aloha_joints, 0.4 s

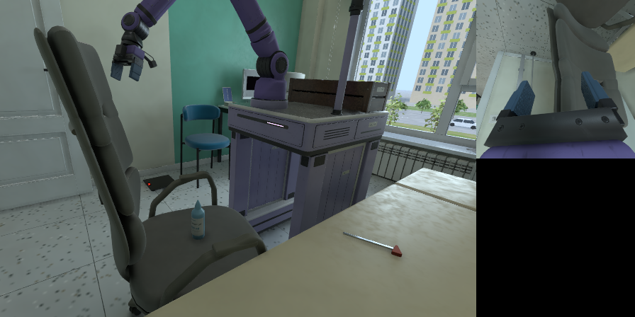R joints 3 34 -12 103 44 34 -76, 885 -161 1072, 33 21 -92, -49 87 3, 82. Camera 1093 815 1086, -58 -75 -33, -80 60 5
[0.059, 0.588, -0.211, 1.804, 0.765, 0.599, -1.333, 0.87]

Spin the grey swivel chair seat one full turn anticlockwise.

[0.021, 0.536, -0.257, 1.690, 0.531, 0.590, -1.485, 0.87]
